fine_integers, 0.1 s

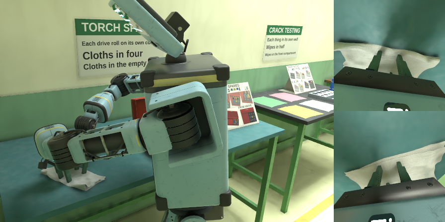R 410 -159 16, 12 16 -98, -82 58 0, 41. L 455 -90 15, -9 -16 -98, 86 -51 0, 41. Base. Camera 36 883 665, 0 -95 -32, -100 -1 4
40966,-15903,1599,-13579,26275,1316,4094,45495,-8983,1534,26382,15057,-2446,4130,0,0,0

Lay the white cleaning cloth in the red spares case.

40971,-15913,1402,-13579,26287,1311,3800,45496,-8981,1234,26401,15030,-2454,3836,4,10,1
